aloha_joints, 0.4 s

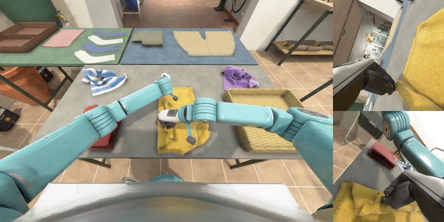R joints 63 35 -82 124 42 -54 25, 376 6 867, 6 11 -99, 41 90 12, 0, tips 15 36 125, 21 50 126, 3 49 126. L joints 60 2 -66 65 -7 -66 41, 661 35 848, 36 35 -86, -92 31 -26, 0, tips 15 -39 125, 21 -53 126, 5 -52 125. Torso joints 288. Base. Head 0 56. Camera 146 0 1331, 56 0 -83, 0 -100 0
[1.055, 0.034, -1.146, 1.126, -0.115, -1.148, 0.720, 0.00, 0.015, -0.039, 0.125, 0.021, -0.053, 0.126, 0.005, -0.052, 0.125, 1.107, 0.615, -1.439, 2.161, 0.732, -0.938, 0.436, 0.00, 0.015, 0.036, 0.125, 0.021, 0.050, 0.126, 0.003, 0.049, 0.126, 0.288, 0.000, 0.000, 0.000, 0.001, 0.979]

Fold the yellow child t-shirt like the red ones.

[1.055, 0.102, -1.121, 1.203, -0.049, -1.148, 0.654, 0.00, 0.021, -0.080, 0.103, 0.019, -0.026, 0.111, 0.005, -0.038, 0.118, 1.151, 0.476, -1.427, 2.111, 0.752, -1.048, 0.485, 0.00, 0.021, 0.075, 0.104, 0.018, 0.023, 0.111, 0.006, 0.035, 0.117, 0.288, 0.000, 0.000, 0.000, 0.003, 0.977]
